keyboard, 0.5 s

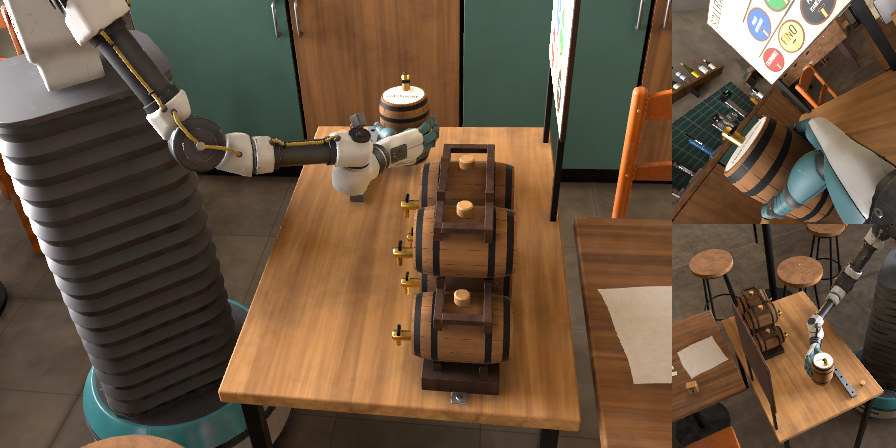R 75 797 1392, 8 9 99, 100 0 -8, 96, tips 11 -13 122, 20 107 123, 3 107 125, -13 106 121, -28 102 104. Base. Camera 918, -6 60 79, 100 10 0

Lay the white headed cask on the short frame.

> d1 r2 s4 k2 q1 l1 x6 thumb 2 -1 0 index 0 1 -1 ring 1 -2 1
